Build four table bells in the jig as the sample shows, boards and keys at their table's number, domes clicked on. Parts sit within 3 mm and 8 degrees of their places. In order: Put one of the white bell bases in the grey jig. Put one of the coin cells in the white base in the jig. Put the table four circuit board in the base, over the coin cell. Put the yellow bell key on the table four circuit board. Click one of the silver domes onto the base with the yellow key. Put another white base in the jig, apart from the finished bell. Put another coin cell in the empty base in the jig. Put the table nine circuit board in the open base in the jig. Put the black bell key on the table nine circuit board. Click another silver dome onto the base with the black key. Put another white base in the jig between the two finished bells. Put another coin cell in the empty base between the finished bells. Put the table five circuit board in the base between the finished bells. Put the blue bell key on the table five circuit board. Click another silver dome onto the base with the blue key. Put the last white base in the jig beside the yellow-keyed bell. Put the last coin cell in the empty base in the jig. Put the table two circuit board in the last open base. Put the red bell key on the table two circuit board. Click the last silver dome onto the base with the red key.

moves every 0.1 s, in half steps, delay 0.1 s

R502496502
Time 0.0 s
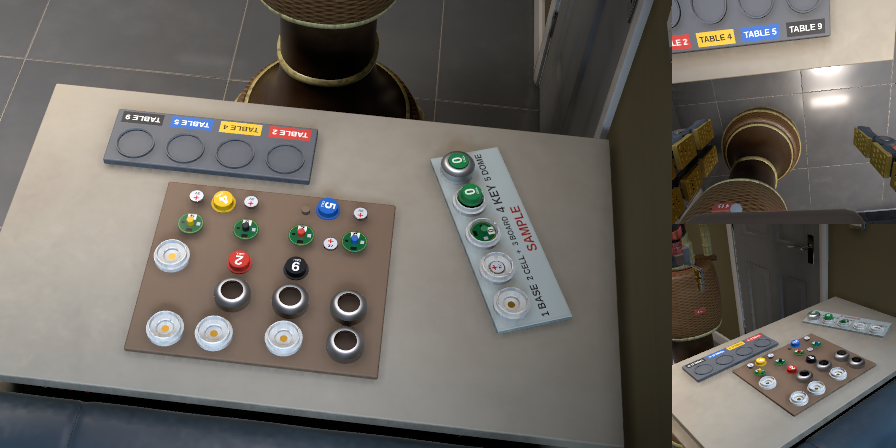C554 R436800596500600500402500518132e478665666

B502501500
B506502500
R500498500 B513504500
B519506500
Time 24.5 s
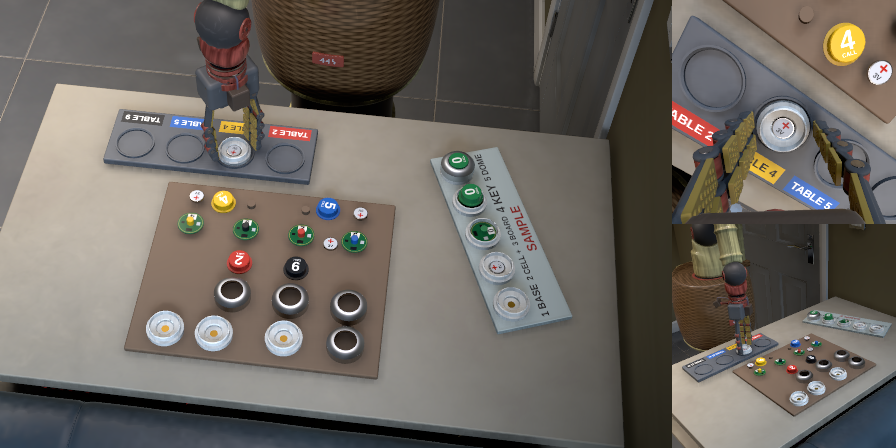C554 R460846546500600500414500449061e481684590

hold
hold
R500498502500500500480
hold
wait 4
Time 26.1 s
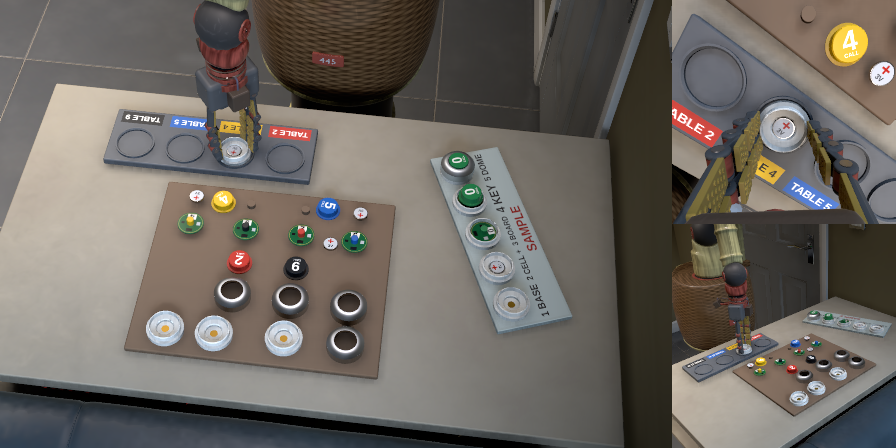C554 R460846546500600500416500446047e481684590

R500498502500488500500
hold
R500498502500498500500
hold
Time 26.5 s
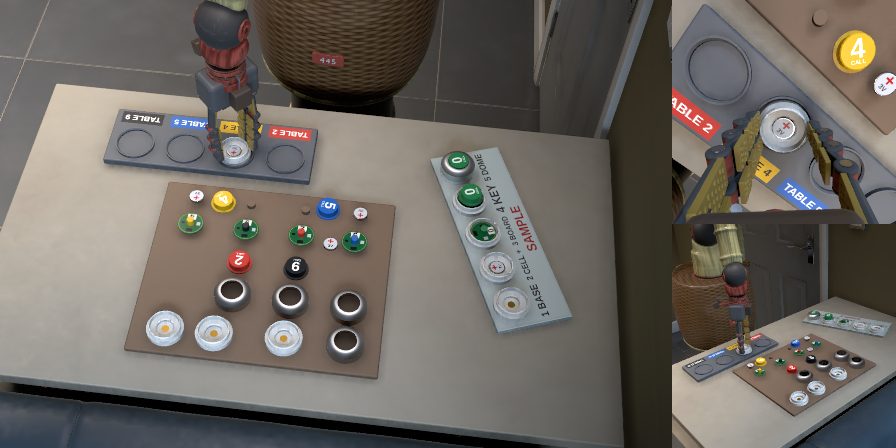C554 R460846546500600500421500439047e481684590

hold
R500496502500500500510
R500496502500500500509
hold
hold
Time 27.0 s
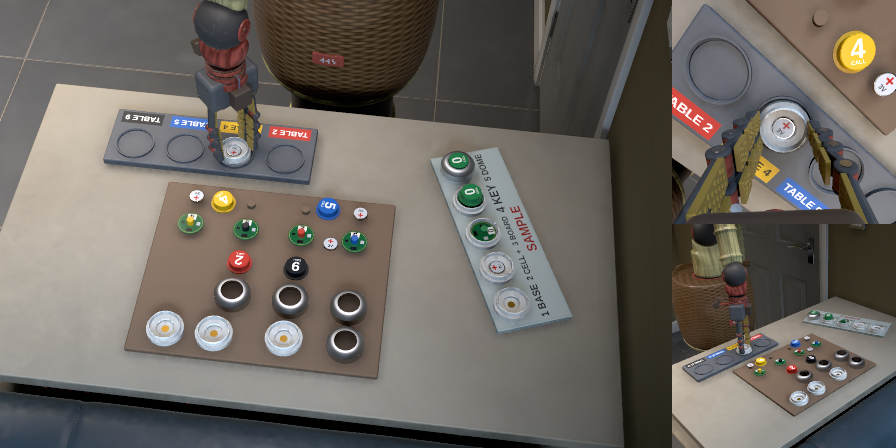C554 R460846546500600500421500439048e481684590

hold
hold
R500490502
R500476500
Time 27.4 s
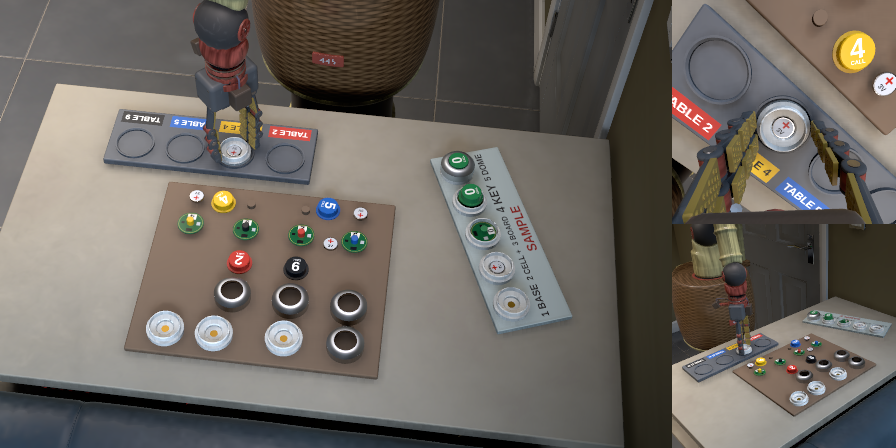C554 R460846546500600500421500439057e481684590

R494462488500504500500
R486454464500510500500
R471458434500514500500
R459472402500516500500
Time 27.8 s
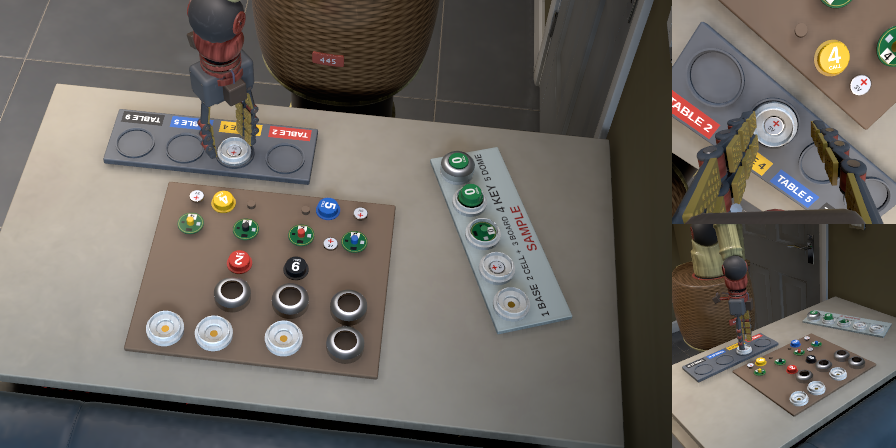C554 R458838541500600500418500443057e482681592

R453488391500518500500
R455496394500520500500
R461500412500522500500
R469502428498520502500
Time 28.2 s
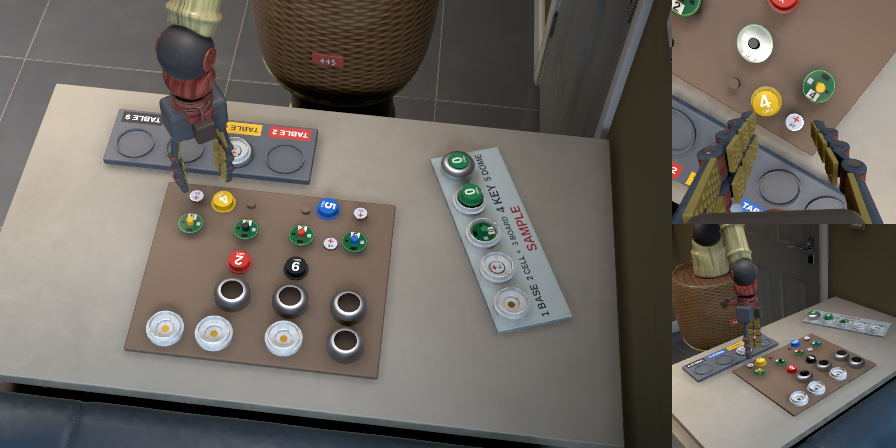C554 R449836519501600501411501454057e478687583

R477506448498516502500
R486512466498514500500
R492512480
R496512494498504502500
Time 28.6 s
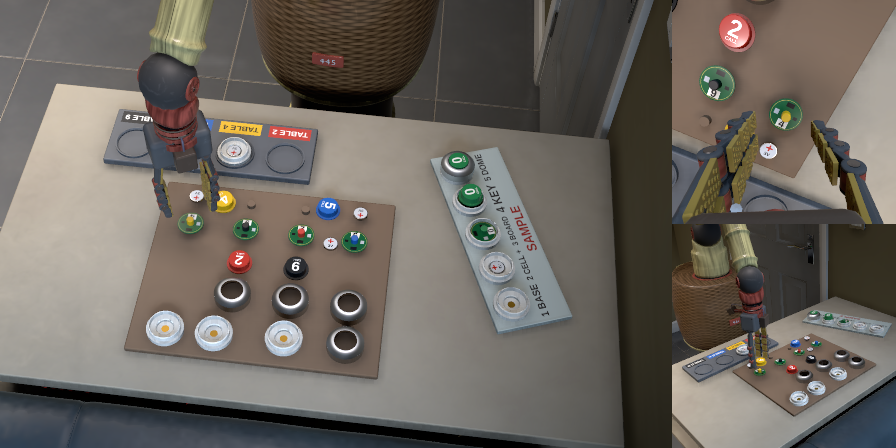C554 R444839509501600501406501465057e475694576

R500506500
R502502504498500500500
hold
hold
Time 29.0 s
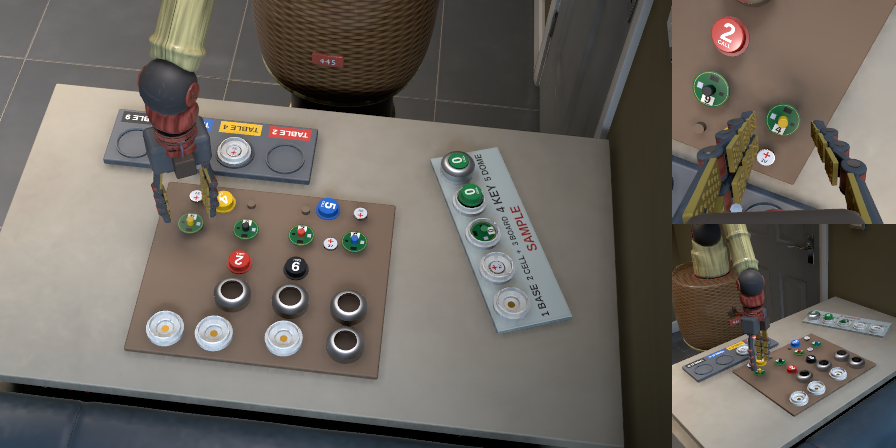C554 R444841508500600500406500466057e475696574

hold
R502502500500500500473
R502506502
R502514502
R500516502
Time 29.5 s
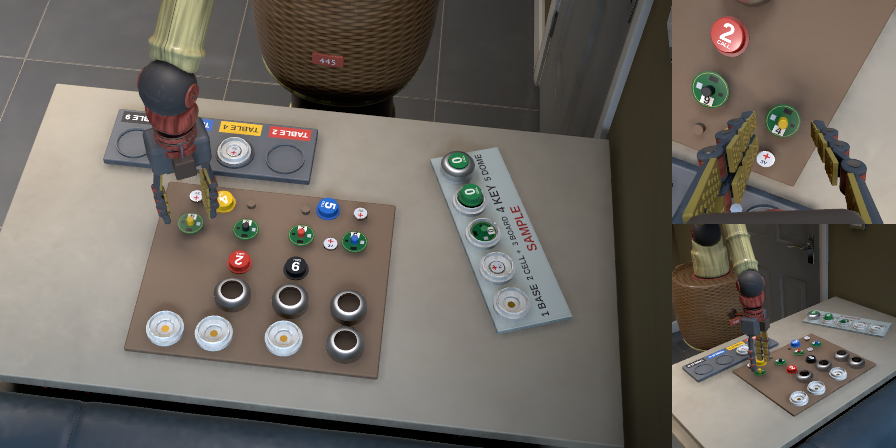C554 R444841508500600500406500466057e474696574

R500516502
R500512502
R502508502
R502504502
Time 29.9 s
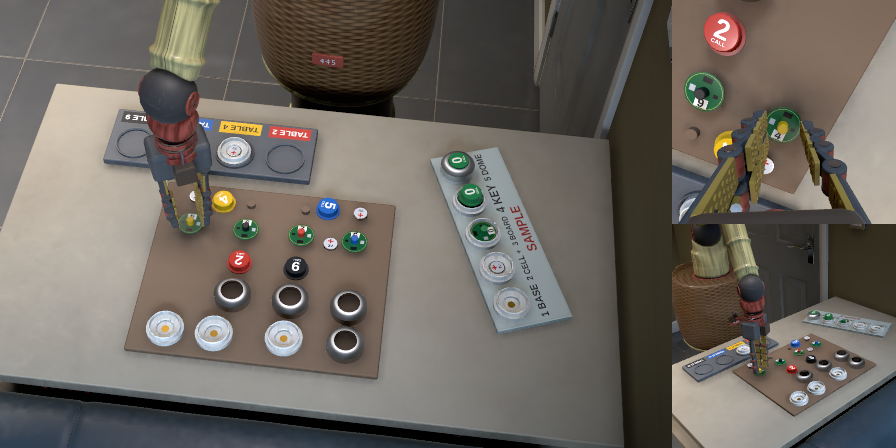C554 R444845508500600500406501466030e474699573

hold
hold
R500498502
hold
hold
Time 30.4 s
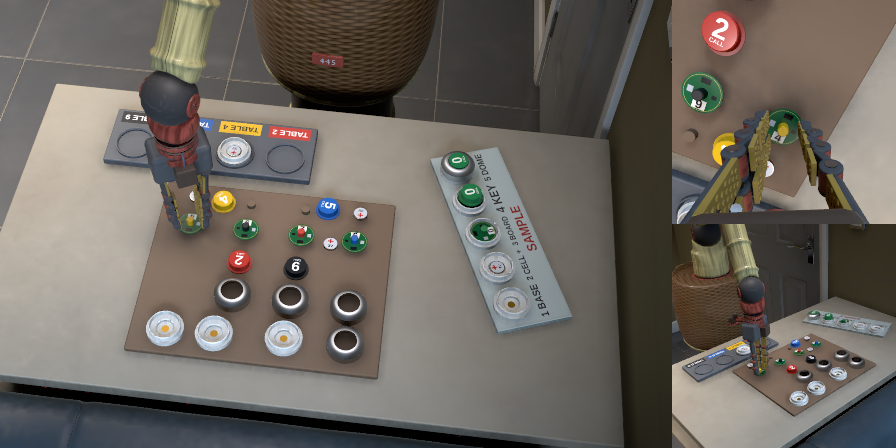C554 R444846508500600500406500466030e473699572

hold
hold
R502496502
hold
R504494502
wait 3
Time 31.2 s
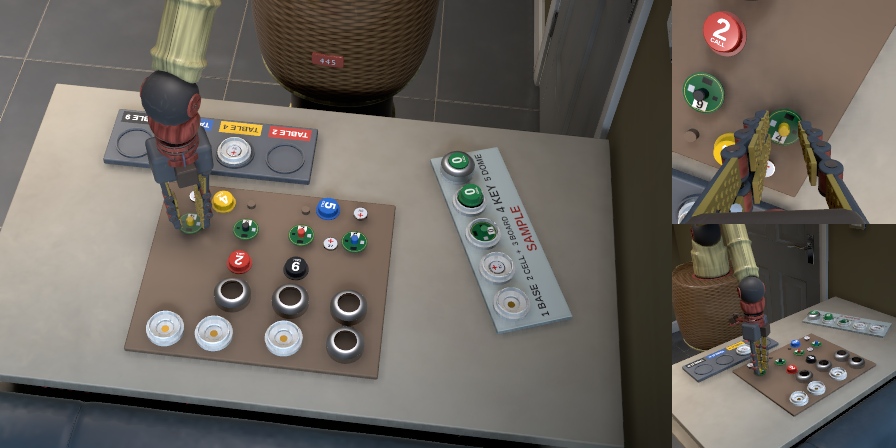C554 R444846508500600500406500466030e474699572

R500498502500500500470
hold
hold
hold
hold
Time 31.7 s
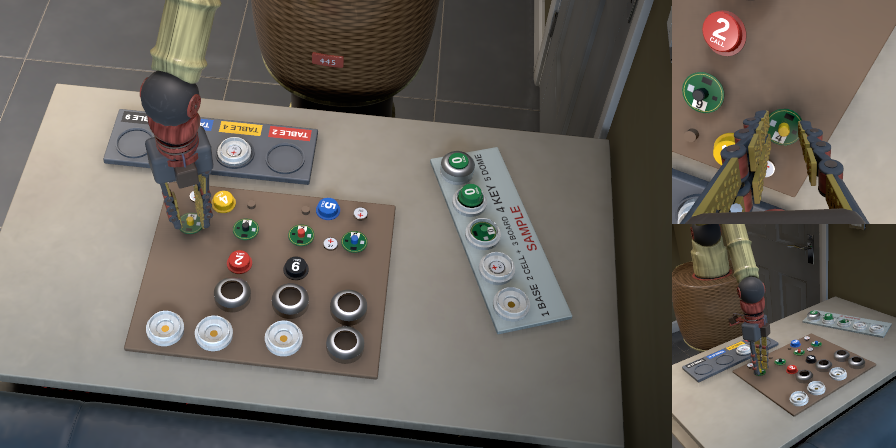C554 R444846508500600500406500466029e474699572

hold
hold
hold
hold
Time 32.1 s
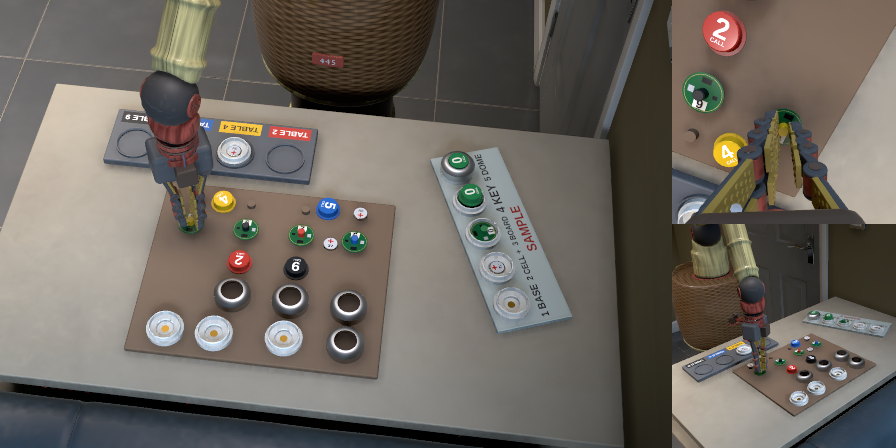C554 R444846508500600500406500466010e474699572

hold
hold
hold
R500494502
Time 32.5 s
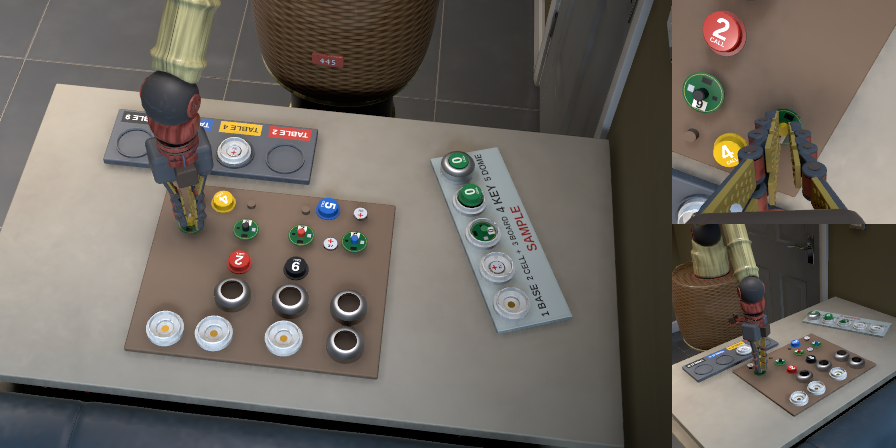C554 R444846508500600500406500466009e474699572

R500484502
R502472502
R504452510
R510440522
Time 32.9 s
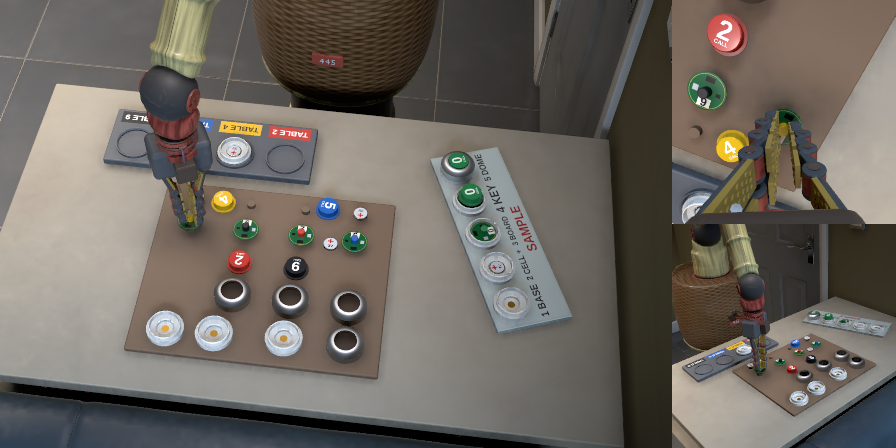C554 R444843508500600500406500466008e474697573

R521440550
R535452580
R541472598
R543488600
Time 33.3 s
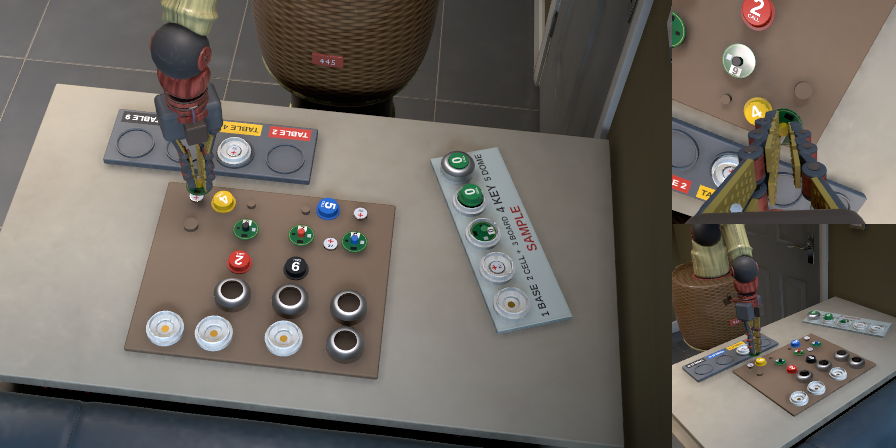C554 R449832520500600499406500466008e478686583

R539498594
R535500584
R529504570502498500500
R525506558
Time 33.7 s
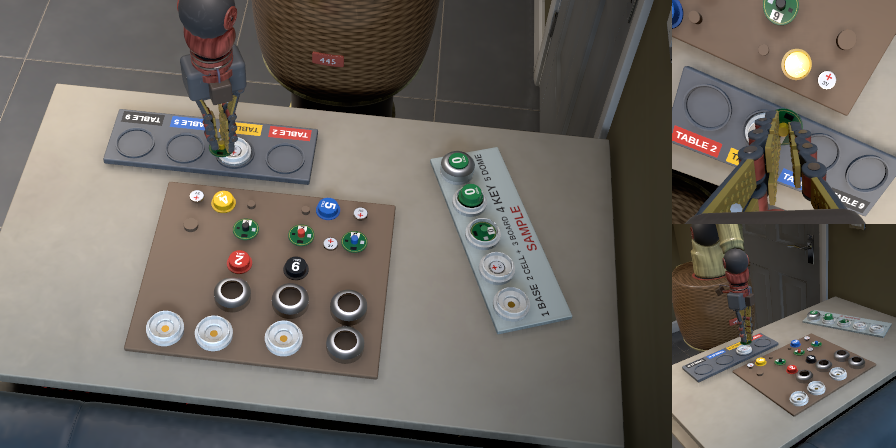C554 R457832539500600499406500466008e483679594

R516510540
R510512524
R504510512
R502508504
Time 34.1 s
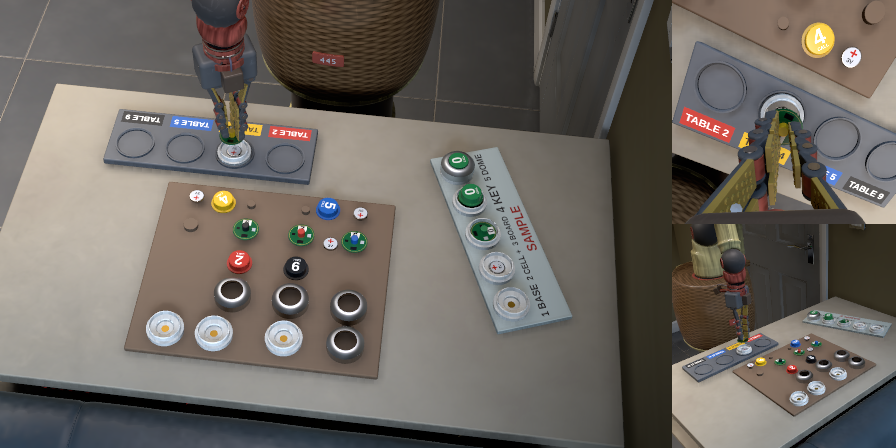C554 R460835546500600500406500465008e484677597

hold
R500500502
hold
hold
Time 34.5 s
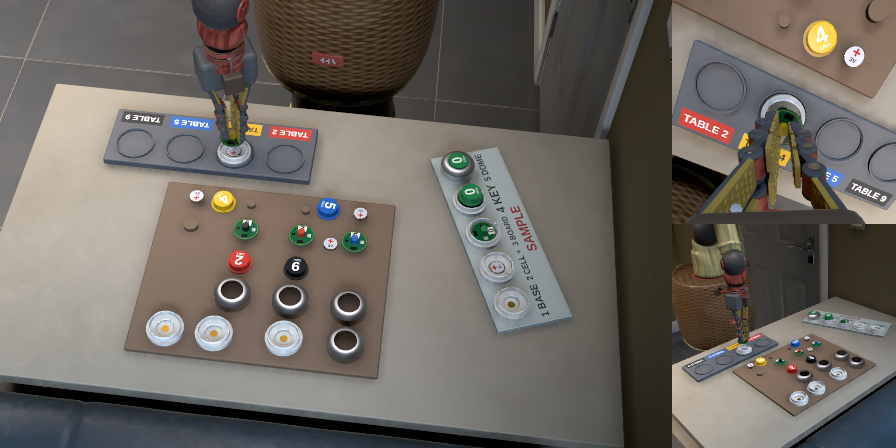C554 R460836546500600500406500465008e484678596

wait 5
R500498502
hold
hold
hold
R500502502
R500510502500498500500
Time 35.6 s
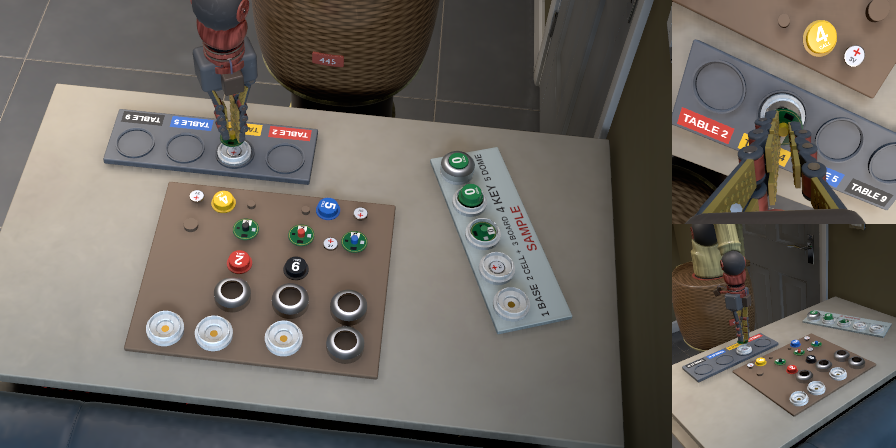C554 R460836546500600500406500465008e484678596

R500516502500496500500
R500520500
R502520502
R502518502
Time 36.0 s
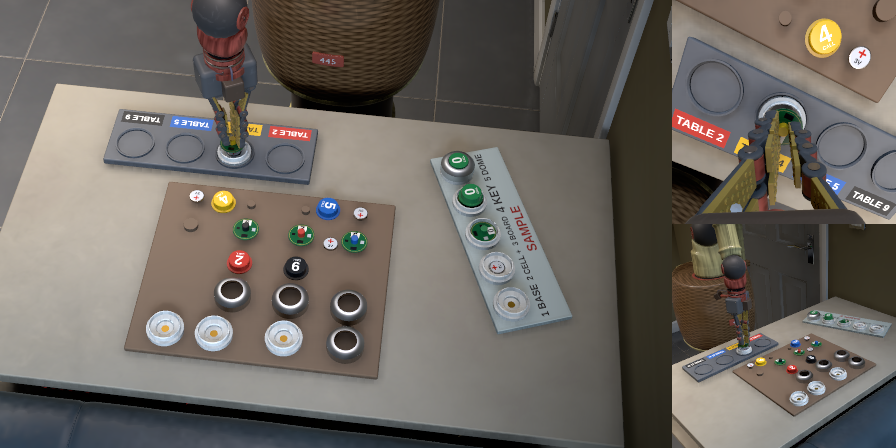C554 R460840546500600500407500463008e483680594

R500512502
R500508502
R500504502
R500502502
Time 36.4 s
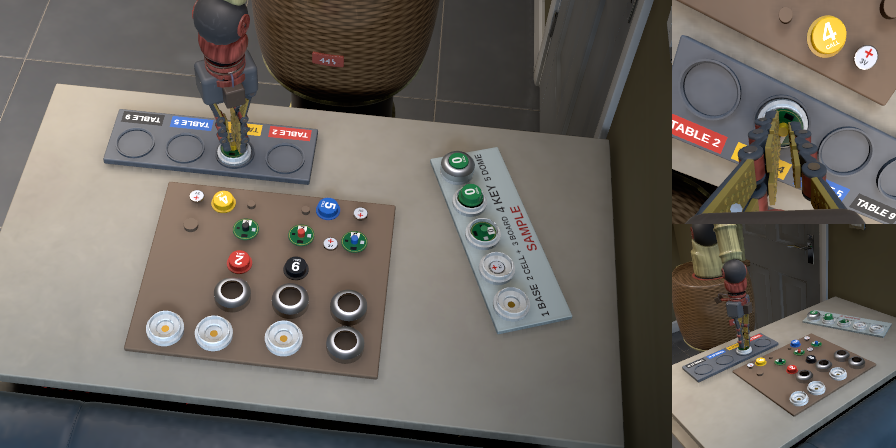C554 R460843546500600500407500463008e482682592

R500502502
hold
hold
hold
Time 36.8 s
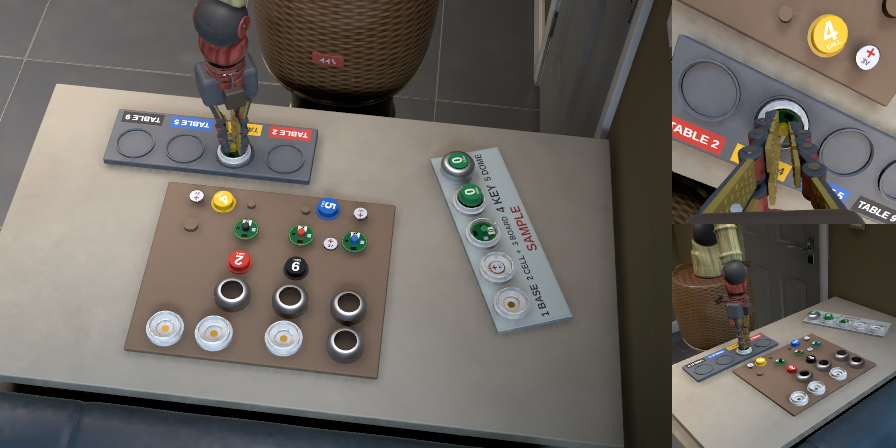C554 R460844546500600500407500463008e481683591

R500496502500498500536
hold
hold
hold
hold
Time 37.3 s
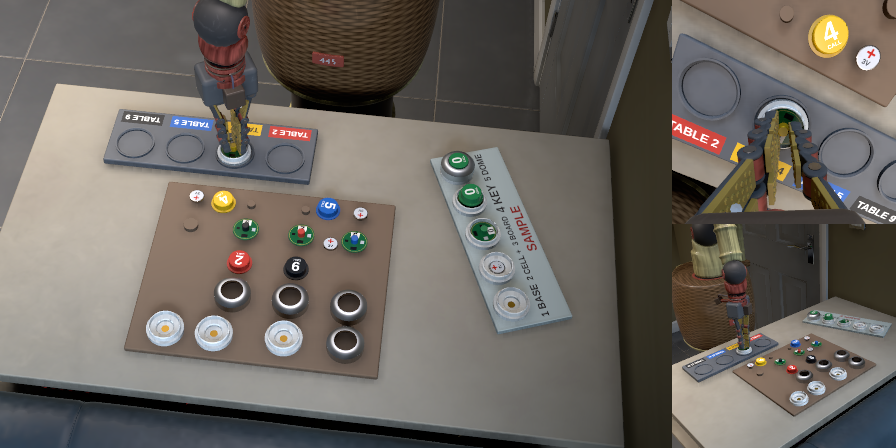C554 R460844546500600500407500463012e481683591

hold
hold
hold
hold
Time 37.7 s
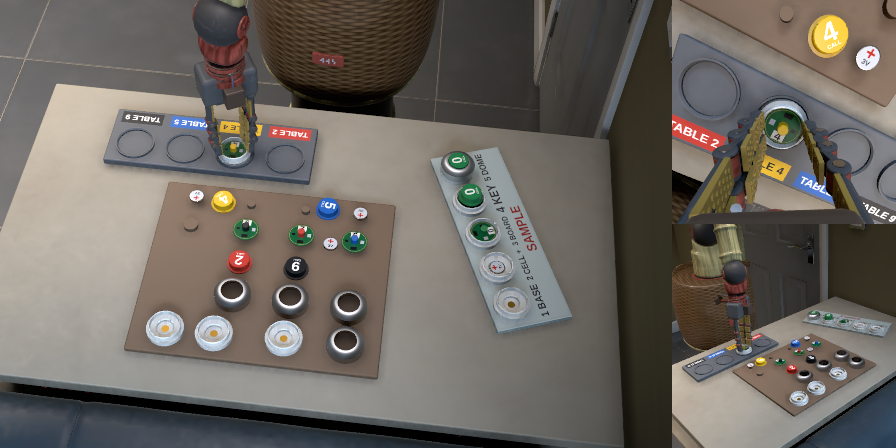C554 R460844546500600500407500463044e481683591

hold
R500490502
R500478500
R500466486500494500500
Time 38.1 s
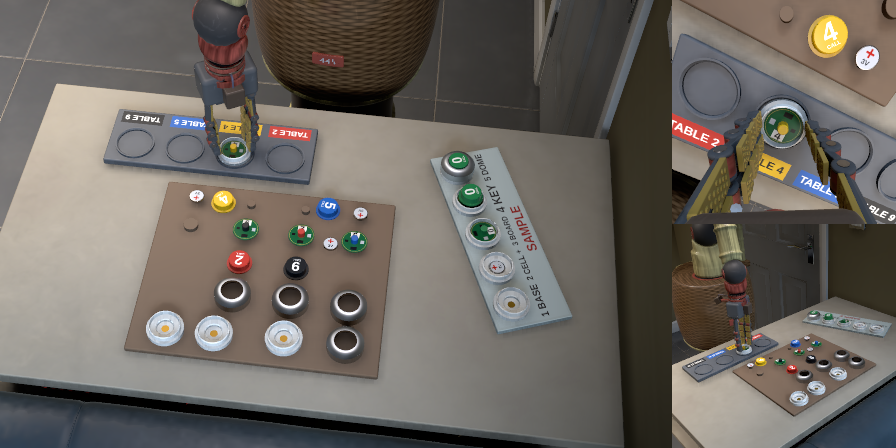C554 R460843546500600500407500463045e482683591

R498460462500488500500
R491464434498484500500
R489480416500480500500
R489494414500476500500
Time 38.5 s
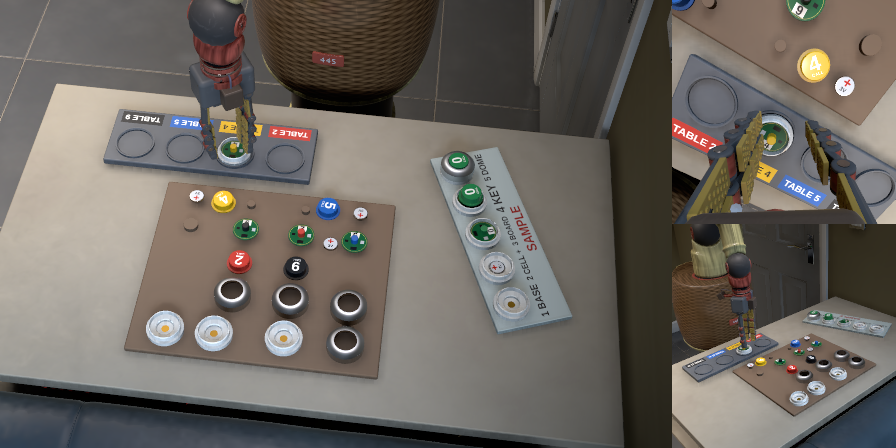C554 R459836536500600500411500455045e483681592

R491502424500476500500
R493508446498476500500
R496514468498478500500
R498514484498480500500
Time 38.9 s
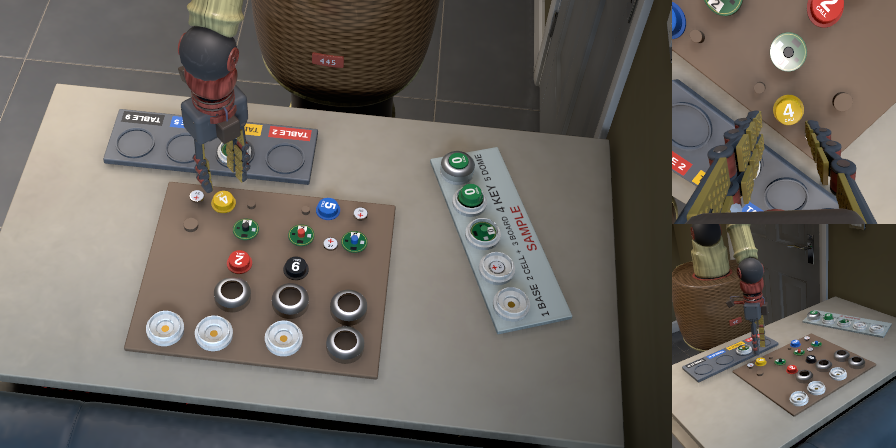C554 R457838521500600501420500440045e482686583

R500510496498486500500
R500504500498490500500
hold
R500498502
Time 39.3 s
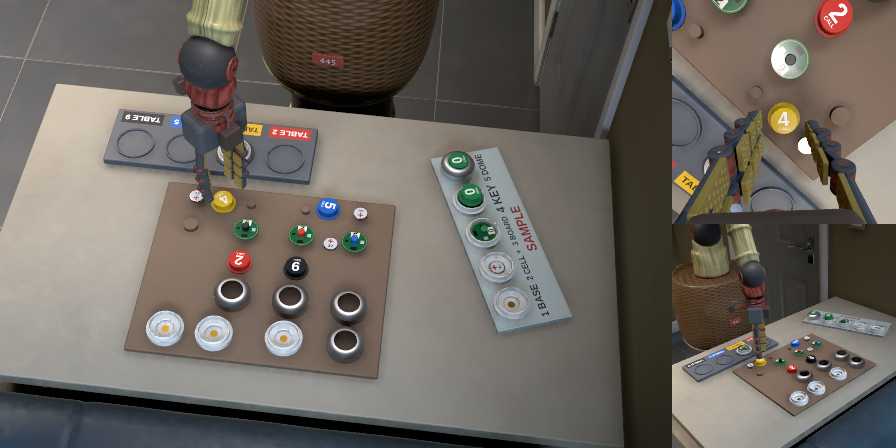C554 R457840520500600500427500432045e481689581

hold
hold
R500504502
R500512504
R500520504
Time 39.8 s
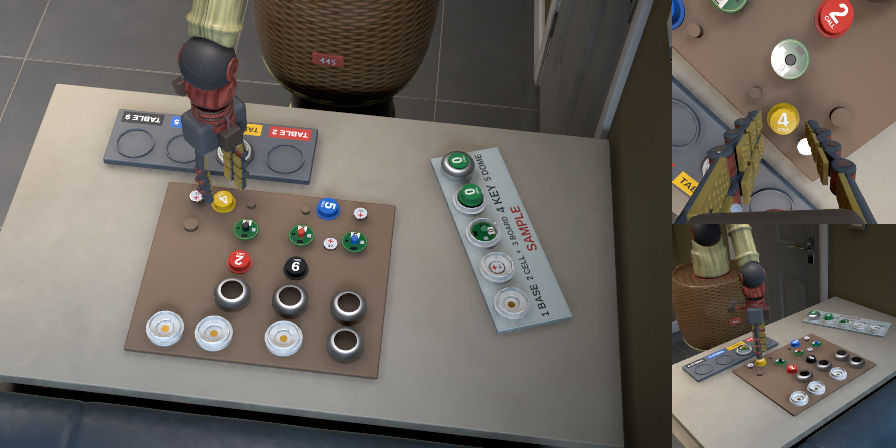C554 R457841520500600500427500432045e481689580

R500522502
R500522502
R500518502
R500512502
